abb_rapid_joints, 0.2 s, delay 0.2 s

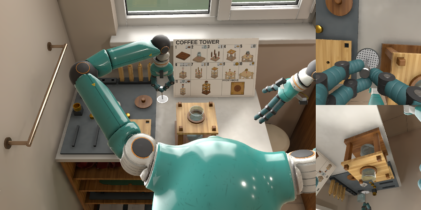R joints 61 86 -21 131 -61 76 79, 328 -171 1134, 14 53 -84, -97 24 0, 126, tips 0 -75 146, 12 74 147, -12 74 147. L joints 106 70 -83 106 -76 85 -28, 454 213 1065, 8 0 -100, 9 -100 0, 0, tips 0 9 145, 12 -13 147, -12 -2 144. Torso joints 484. Base. Camera -471 95 1971, 67 10 -74, 11 -99 -4
T_ROB_R: MoveAbsJ [61.3,86.4,-21.4,130.7,-60.9,76.1,78.7], vmax, fine, tool0;
T_ROB_R: g_MoveTo 126.1;
T_ROB_R: Set_thumb [0.0,-74.9,145.6];
T_ROB_R: Set_index [11.5,73.7,146.7];
T_ROB_R: Set_middle [-11.5,73.7,146.7];
T_ROB_L: MoveAbsJ [105.9,70.2,-83.4,105.7,-75.6,85.1,-27.7], vmax, fine, tool0;
T_ROB_L: g_MoveTo 0.0;
T_ROB_L: Set_thumb [0.0,8.9,145.2];
T_ROB_L: Set_index [11.5,-13.4,147.0];
T_ROB_L: Set_middle [-11.5,-2.5,144.3];
Set_torso [484.3];
Set_base [0.0,0.0,0.0];

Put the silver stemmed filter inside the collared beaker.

T_ROB_R: MoveAbsJ [61.1,86.3,-21.5,130.7,-61.0,76.0,78.6], vmax, fine, tool0;
T_ROB_L: MoveAbsJ [112.4,60.4,-81.5,110.1,-72.9,86.2,-12.0], vmax, fine, tool0;
T_ROB_L: Set_thumb [0.0,1.8,142.2];
T_ROB_L: Set_index [11.5,-2.7,143.2];
T_ROB_L: Set_middle [-11.5,-1.5,143.8];
Set_base [0.0,0.1,0.0];
